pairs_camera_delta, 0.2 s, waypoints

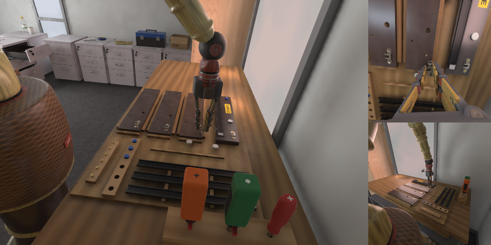R 68 6 734, -6 83 55, 100 2 8, 18. Base. Camera 487, 6 -83 -55

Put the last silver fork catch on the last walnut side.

position x=-18 y=+7 z=+17 rotation rx=-0.2 ry=+7.4 rz=+5.1 grip=-11 | base forward=+0 left=+0 turn_left=+0.0
